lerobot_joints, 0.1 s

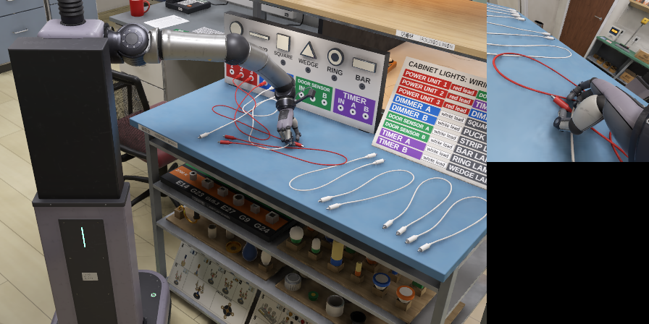R joints 141 89 -10 61 91 85 8, 123 -644 857, -21 -39 -90, -89 46 1, 12, tips 14 22 91, 14 57 92, 5 37 63, -8 34 56. Torso joints 837. Base. Camera -1522 -434 1796, 85 -2 -52, -2 -100 1
{"j1.pos": 140.7, "j2.pos": 89.3, "j3.pos": -9.6, "j4.pos": 60.8, "j5.pos": 90.7, "j6.pos": 85.4, "j7.pos": 7.9, "grip.pos": 15, "thumb_x.pos": 14.5, "thumb_y.pos": 22.3, "thumb_z.pos": 90.7, "index_x.pos": 14.4, "index_y.pos": 57.2, "index_z.pos": 91.9, "middle_x.pos": 5.5, "middle_y.pos": 36.7, "middle_z.pos": 62.6, "ring_x.pos": -8.4, "ring_y.pos": 33.5, "ring_z.pos": 55.7, "t1.pos": 836.5, "forward.pos": 0.0, "left.pos": 0.0, "turn_left.pos": 0.0}

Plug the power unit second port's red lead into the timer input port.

{"j1.pos": 148.1, "j2.pos": 96.3, "j3.pos": -7.0, "j4.pos": 58.7, "j5.pos": 79.5, "j6.pos": 90.4, "j7.pos": 7.2, "grip.pos": 9, "thumb_x.pos": 14.5, "thumb_y.pos": 25.8, "thumb_z.pos": 90.7, "index_x.pos": 14.4, "index_y.pos": 52.7, "index_z.pos": 91.9, "middle_x.pos": 5.5, "middle_y.pos": 36.7, "middle_z.pos": 62.7, "ring_x.pos": -8.5, "ring_y.pos": 33.6, "ring_z.pos": 56.4, "t1.pos": 836.6, "forward.pos": 0.2, "left.pos": -0.1, "turn_left.pos": 0.0}
